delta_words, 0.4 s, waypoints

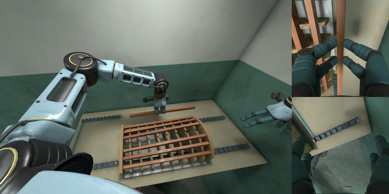R 516 394 221, 0 100 0, 96 0 -28, 112, tips 19 -66 131, 19 66 131, -19 66 131, -19 -66 131. L 77 482 374, 6 100 1, -12 -1 99, 5, tips 18 11 130, 19 -11 131, -19 -11 130, -19 10 130. Base. Camera 623, 0 69 72, 100 1 0

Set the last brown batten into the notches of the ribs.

R right 0 tipaway 0t500500500i500500500m500500500r500500499 L left 14 up 34 near 138 tipnear 1 tipright 5 close 5t500479488i500534477m500532479r500467478 B500500500
